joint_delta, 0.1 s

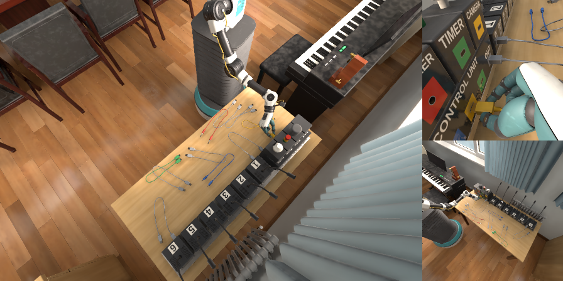R joints 32 7 59 -48 -61 134, 633 -423 48, 72 -19 -67, -25 -97 1, 5, tips 16 34 124, 16 62 126, 7 45 63, -11 43 56, -22 42 51. Torso joints 325. Base. Camera 603 -1019 1199, -20 28 -94, 81 58 0

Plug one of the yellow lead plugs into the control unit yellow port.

R506500489498504503495t501513496i501488496m500500500r500500500l500500500 B500500500
